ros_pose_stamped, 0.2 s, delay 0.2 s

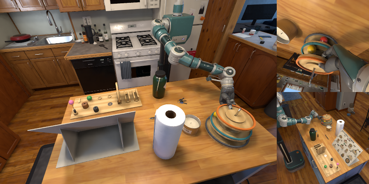R 751 45 122, 94 -34 -7, -4 10 -99, 4, tips 14 35 125, 26 52 126, 4 54 125, -10 43 56, -22 42 51. Base. Camera 1122 -534 667, -76 14 -64, 21 98 -4
pose: {position: {x: 0.7510, y: 0.0453, z: 0.1224}, orientation: {x: -0.397, y: 0.616, z: -0.543, w: 0.410}}
gripper: {position: 0.0037}
thumb: {thumb_x: 0.0143, thumb_y: 0.0345, thumb_z: 0.1246}
index: {index_x: 0.0256, index_y: 0.0521, index_z: 0.1262}
middle: {middle_x: 0.0044, middle_y: 0.0543, middle_z: 0.1254}
ring: {ring_x: -0.0101, ring_y: 0.0429, ring_z: 0.0559}
little: {little_x: -0.0219, little_y: 0.0418, little_z: 0.0507}
base: {forward: 0.0000, left: 0.0000, turn_left: 0.000}

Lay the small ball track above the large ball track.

pose: {position: {x: 0.7509, y: 0.0458, z: 0.1165}, orientation: {x: -0.399, y: 0.615, z: -0.544, w: 0.409}}
gripper: {position: 0.0000}
thumb: {thumb_x: 0.0193, thumb_y: 0.0694, thumb_z: 0.1077}
index: {index_x: 0.0176, index_y: 0.0301, index_z: 0.1152}
middle: {middle_x: 0.0051, middle_y: 0.0383, middle_z: 0.1161}
ring: {ring_x: -0.0103, ring_y: 0.0423, ring_z: 0.0562}
little: {little_x: -0.0215, little_y: 0.0418, little_z: 0.0506}
base: {forward: 0.0000, left: 0.0001, turn_left: 0.000}
